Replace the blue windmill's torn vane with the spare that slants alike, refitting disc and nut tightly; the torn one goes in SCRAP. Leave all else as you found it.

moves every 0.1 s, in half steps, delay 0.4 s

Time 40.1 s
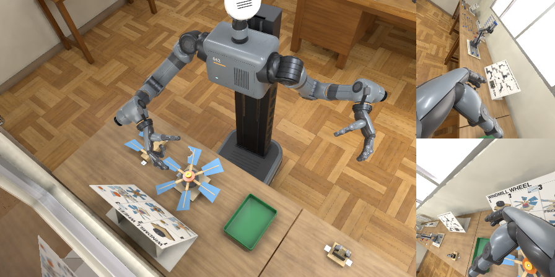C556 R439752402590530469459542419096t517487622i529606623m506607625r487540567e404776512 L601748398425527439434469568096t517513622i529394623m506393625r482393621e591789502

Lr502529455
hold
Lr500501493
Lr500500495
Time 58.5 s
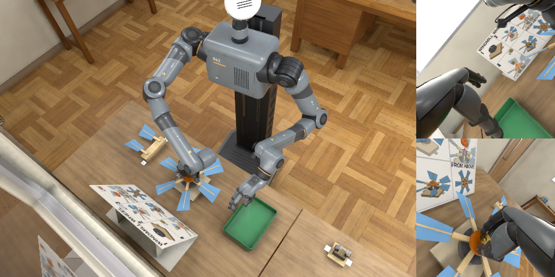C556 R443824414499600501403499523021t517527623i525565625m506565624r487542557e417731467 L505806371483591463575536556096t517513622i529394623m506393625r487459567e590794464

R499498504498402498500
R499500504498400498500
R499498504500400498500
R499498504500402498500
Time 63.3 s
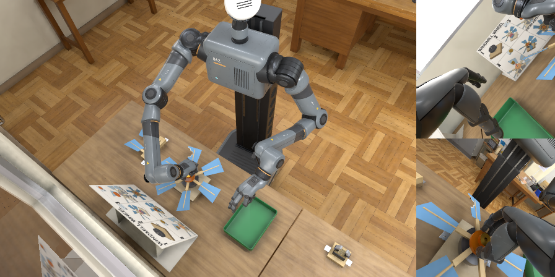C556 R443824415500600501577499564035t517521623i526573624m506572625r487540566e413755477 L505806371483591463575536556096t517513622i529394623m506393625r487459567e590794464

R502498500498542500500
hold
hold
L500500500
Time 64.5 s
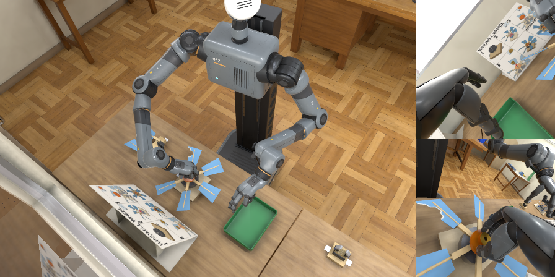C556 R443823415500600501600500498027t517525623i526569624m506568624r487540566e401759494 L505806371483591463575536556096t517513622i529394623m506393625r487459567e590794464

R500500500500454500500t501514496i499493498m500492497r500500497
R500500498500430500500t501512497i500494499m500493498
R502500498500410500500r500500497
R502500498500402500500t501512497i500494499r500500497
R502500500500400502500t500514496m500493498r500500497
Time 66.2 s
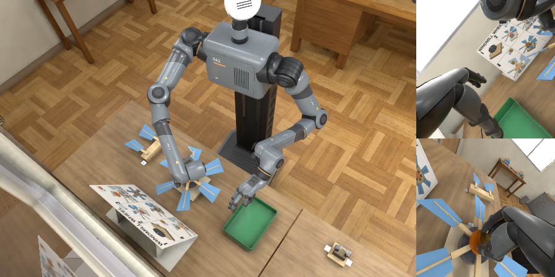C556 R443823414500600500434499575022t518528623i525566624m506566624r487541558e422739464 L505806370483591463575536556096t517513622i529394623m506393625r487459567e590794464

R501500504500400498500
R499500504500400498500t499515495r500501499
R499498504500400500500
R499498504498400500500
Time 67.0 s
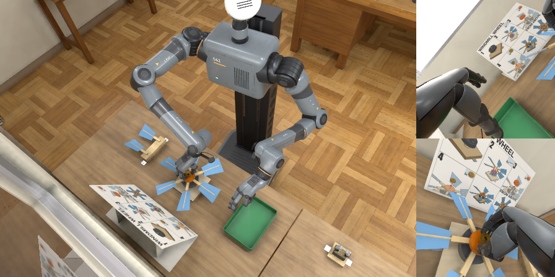C556 R444823415499600501416500445021t518528623i525566624m506566624r486543556e410721472 L505806371483591463575536556096t517513622i529394623m506393625r487459567e590794464

R498498502498412498500e514448502
R498498502498430498500
R498498500500458498500
hold
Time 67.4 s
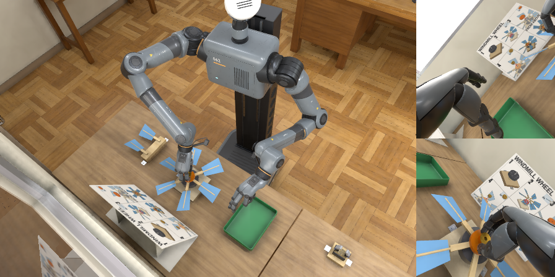C556 R444823415499600501487501401021t517528623i525566624m506566624r486543556e402711483 L505806371483591463575536556096t517513622i529394623m506393625r487459567e590794464

hold
hold
Rt499509498i500496499m500495498
Rt500501500i500499500m500499500
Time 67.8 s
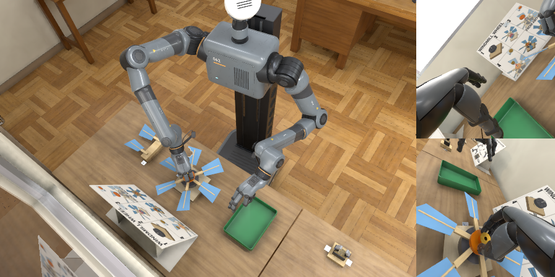C556 R443823415499600500530501405022t517528623i525566624m506566624r486543556e408703479 L505806371483591463575536556096t517513622i529394623m506393625r487459567e590794464

R500498500t500499500i500501500m500501500
R500498502500504498500t500499500i500502500m500502500
R502500502500526498500t500499500i500502500m500502500
R502500502500550500500t500498500i500502500m500503500
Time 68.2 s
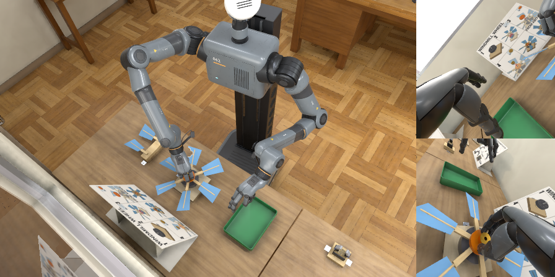C556 R443823415499600500530501405022t517528623i525566624m506566624r486543556e408703479 L505806371483591463575536556096t517513622i529394623m506393625r487459567e590794464

R500500502500574500500t500497500i500503500m500503500e465560522
R500500500500592500500i500502500
R502500498500600500500t500499500
R504500499500600500500m500501500r500499502
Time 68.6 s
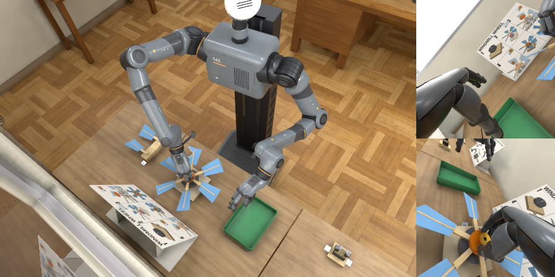C556 R444823415500600501516501401027t517525623i526569624m506569625r486543556e402709483 L505806371483591463575536556096t517513622i529394623m506393625r487459567e590794464

R504500499500600502500t500499500i500501500m500501500r500499505
R502502498502600502500m500501500r500499505
R502502498502600500500t500498500i500501500r500499505
R502502500500600500500r500499505
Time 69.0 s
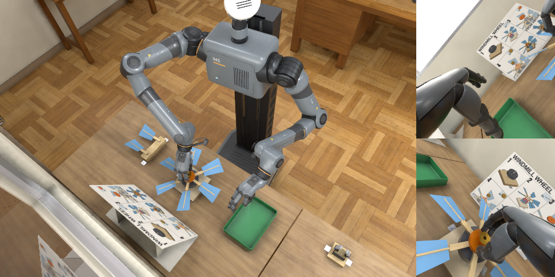C556 R443823415501600501449501414032t517523623i526571624m506571625r486543556e403720480 L505806371483591463575536556096t517513622i529394623m506393625r487459567e590794464

R502502500500600502500t500499501r500499505
R502502498502598502500
R502500498502598500500
R500500500500598500500
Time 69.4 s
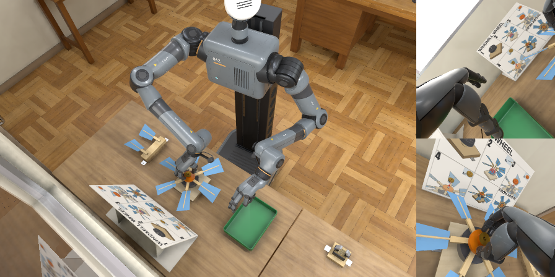C556 R443823415500600501407501464033t517522623i526572624m506572625r487541562e410727472 L505806371483591463575536556096t517513622i529394623m506393625r487459567e590794464

R498502500500598500500
R498502500500598500500e525522491
R498500500500598500500
R498498500500598500500
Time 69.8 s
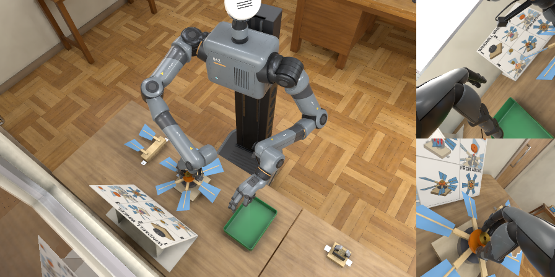C556 R444823415500600501412500547035t517521624i526572625m506572625r487540566e420740466 L505806371483591463575536556096t517513622i529394623m506393625r487459567e590794464

R498500502500598500500
R498502500500598500500
R498502500500600500500
R498500502500598500500
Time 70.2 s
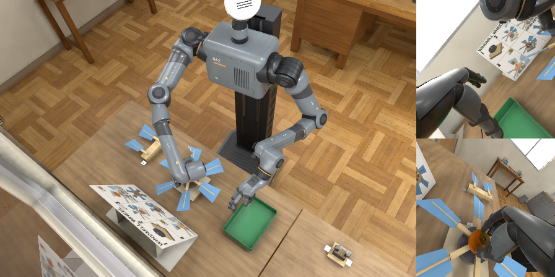C556 R444823415500600501469499595035t517521624i526572625m506572625r487540566e424746465 L505806371483591463575536556096t517513622i529394623m506393625r487459567e590794464

R498500502498598500500
R498500502498600502500
R498498502500598500500
R500498502498596500500
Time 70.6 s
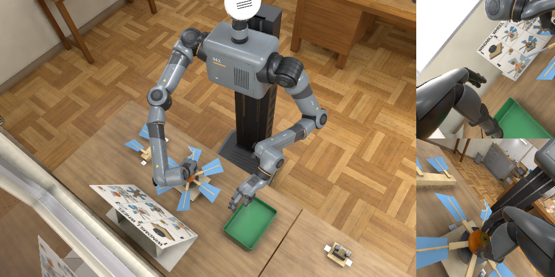C556 R444823415500600501534499594035t517521624i526572625m506572625r487540566e421751469 L505806371483591463575536556096t517513622i529394623m506393625r487459567e590794464

R500500502498582500500
R500498500498562498500
R502498500498534500500
R502500500498512500500
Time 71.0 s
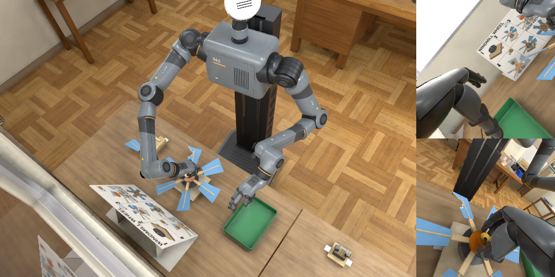C556 R443823415499600501590500545035t517521624i526572625m506572625r487540566e408756481 L505806371483591463575536556096t517513622i529394623m506393625r487459567e590794464

hold
hold
Rt500504500i500498500m500497500
Rt500506500i500496500m500495500
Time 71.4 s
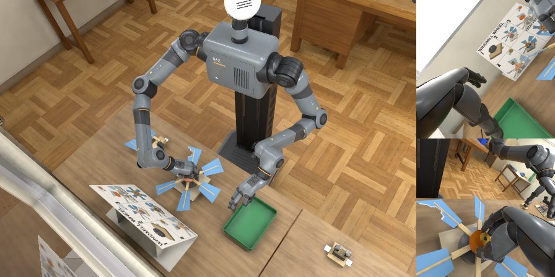C556 R443823415500600501600500498035t517521624i526572625m506572625r487540566e400758494 L505806371483591463575536556096t517513622i529394623m506393625r487459567e590794464

Rt500506500i500496500m500495500
R500500500t500505500i500496500m500495500
Rt500500499i500496500m500495500
R500500500500496500500i500496500m500500499
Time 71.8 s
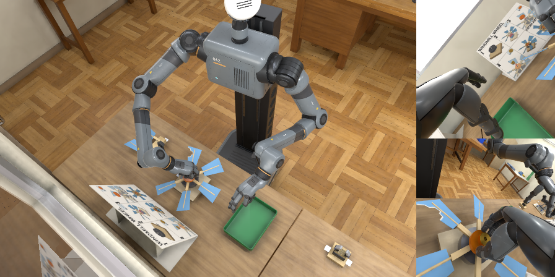C556 R444823415500600500600500498031t517523624i526571625m506571625r487540566e400758494 L505806371483591463575536556096t517513622i529394623m506393625r487459567e590794464

R500500500500474500500t500506499i500499500m500498499
R498500500500450500500t501514497i500497499m500495498r500500498
R498500500500426502500t501519495i500494498m500492497r500500497
R500502500500408502500t501514496r500500497
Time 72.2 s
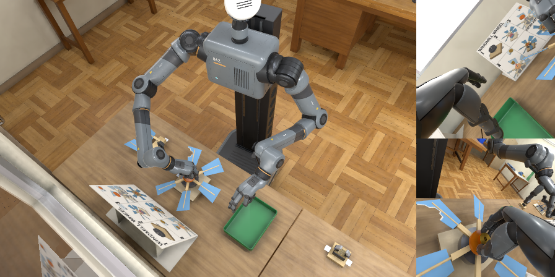C556 R444823415500600500600500499025t517525624i525566625m506567625r487540566e400758493 L505806371483591463575536556096t517513622i529394623m506393625r487459567e590794464

R502500498500402500500r500500497
R502500500500400500500t501515496i499493498m500491497r500500497
R502500500500400502500t501518495i499492498r500500497
R502500500500400502500t501519495m500491497r500500497
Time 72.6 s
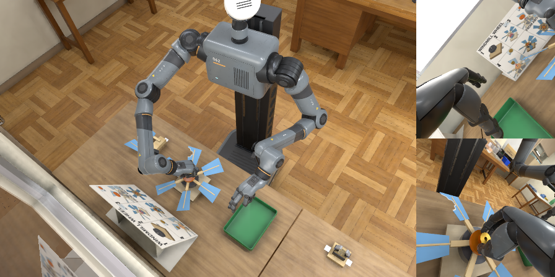C556 R443823415500600500587500550022t517528623i525567624m506567624r487540564e409756481 L505806371483591463575536556096t517513622i529394623m506393625r487459567e590794464

R504500501500400502500
R504500501500400502500r500501497
R504500502500398502500
R504500502500400502500
